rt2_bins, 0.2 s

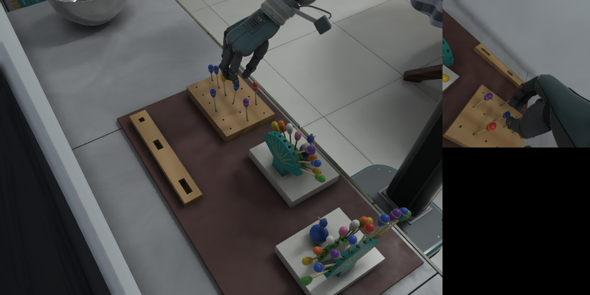R 527 -237 998, 15 -10 -98, 99 2 15, 16, tips 15 31 125, 24 62 125, 6 63 126, -10 40 66, -22 39 60. Base. Camera 905 301 1585, -32 -52 -79, -85 53 0

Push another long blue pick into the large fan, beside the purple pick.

0 128 126 121 130 129 127 211 128 128 128 128 128 128 128 128 128 128 128 128 128 128 128 128 128 128
